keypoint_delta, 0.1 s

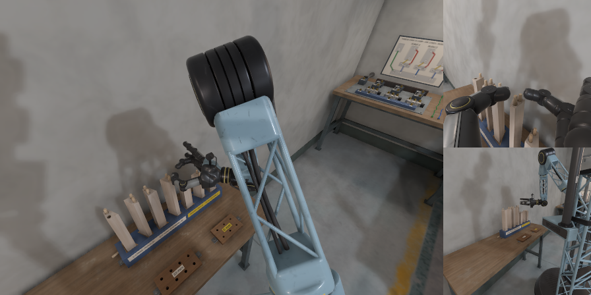R -175 549 529, -99 0 12, 12 1 99, 23, tips 0 -25 158, 30 125 157, 0 22 161, -30 124 157. Base. Camera 908, 0 64 77, 100 0 0

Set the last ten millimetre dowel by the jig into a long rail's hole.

R517484493499505496500504505t500499500i500500500m500500500r500500500 B500500500
